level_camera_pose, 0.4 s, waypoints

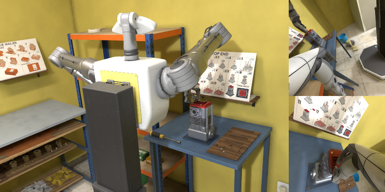R 246 577 1569, 0 100 0, 97 0 23, 6, tips 17 35 122, 18 67 124, 7 46 80, -11 44 71. L -192 701 1605, 0 100 0, -93 0 36, 74, tips 9 10 133, 16 -112 134, 6 -47 81, -11 -43 72. Base. Camera 817, -2 31 95, 100 8 0
R561644642500600500597500523006t500500500i500500500m500500500r500500500 L452675651500600500407500536074t500500500i500500500m500500500r500500500 B500500500

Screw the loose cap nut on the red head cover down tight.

R562644642500600500550500587007t500499501i500499500 L452675651500600500407500536073
